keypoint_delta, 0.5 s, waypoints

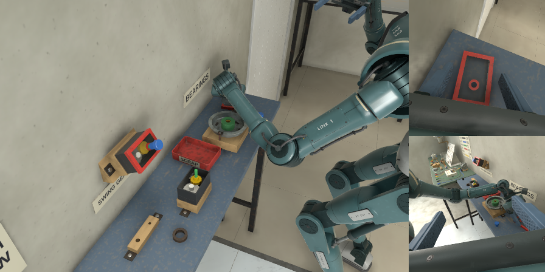R 401 385 1068, -71 25 -65, -69 -8 72, 110. L 97 700 1077, 18 70 69, 97 0 -25, 76. Camera 1530, 0 64 77, 100 0 0

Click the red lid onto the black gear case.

L500512501499500501499500501
